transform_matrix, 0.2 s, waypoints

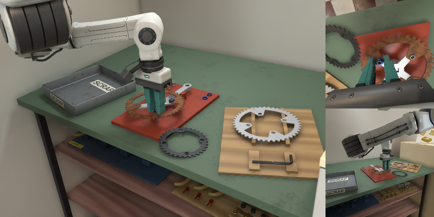R 639 104 65, -1 0 -100, -25 97 0, 24. Base. Camera 131 -680 575, 49 72 -48, 80 -60 -9
matrix: -0.967 -0.254 -0.007 0.639 -0.254 0.967 -0.004 0.104 0.008 -0.002 -1.000 0.065; gripper: 0.024
base: 0.000 0.000 0.000

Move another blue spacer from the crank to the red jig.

matrix: -0.967 -0.253 -0.006 0.639 -0.253 0.967 -0.003 0.104 0.007 -0.002 -1.000 0.065; gripper: 0.000
